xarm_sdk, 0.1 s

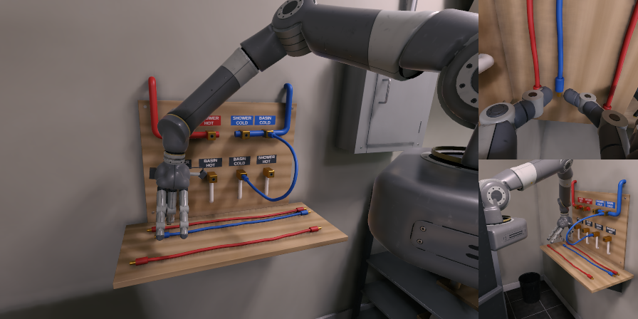R 710 76 77, 11 8 -99, -87 50 -5, 15, tips 0 -20 176, 30 125 157, 0 18 178, -30 125 157. Camera 111 442 435, 63 -73 -25, -75 -66 3
arm.set_servo_cartesian([709.7, 76.0, 77.0, -177.0, 7.0, -119.4])
arm.set_gripper_position(84)
arm.move_thumb(0.0, -20.3, 175.9)
arm.move_index(30.3, 124.5, 156.9)
arm.move_middle(0.0, 18.1, 178.0)
arm.move_ring(-30.3, 124.5, 157.1)

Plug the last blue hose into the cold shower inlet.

arm.set_servo_cartesian([709.9, 76.2, 74.4, -177.0, 7.0, -119.4])
arm.set_gripper_position(85)
arm.move_thumb(0.0, -21.0, 176.3)
arm.move_index(30.3, 124.8, 156.7)
arm.move_middle(0.0, 18.1, 177.7)
arm.move_ring(-30.3, 124.3, 157.2)
